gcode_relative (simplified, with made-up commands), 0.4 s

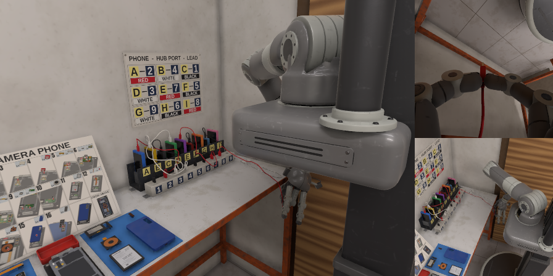R 305 -365 688, 32 28 -90, -63 78 1, 2, tips 0 -15 156, 30 126 156, 0 10 159, -30 127 155. Base. Camera -153 535 1267, 68 -68 -27, -72 -70 -4

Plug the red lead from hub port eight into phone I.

G91 G1 X-6.0 Y0.4 Z5.9 A0.0 B0.0 C0.0 S0.0
